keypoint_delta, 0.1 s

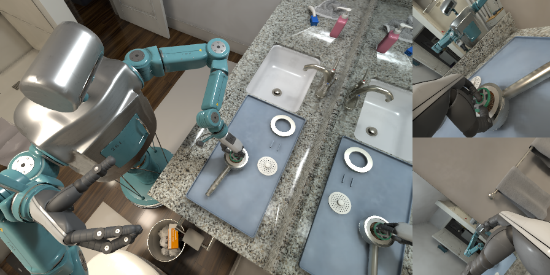R -147 325 61, 89 -9 45, 45 2 -89, 96, tips 15 -12 123, 21 106 124, 4 106 125. L 89 829 325, 7 100 -3, -90 7 44, 7, tips 18 -30 106, 18 -61 108, 7 -44 67. Base. Camera 879, -3 90 44, 100 3 0

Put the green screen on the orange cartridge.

R500500500 L498503500504499497496500501t500499499i500503499m500500500
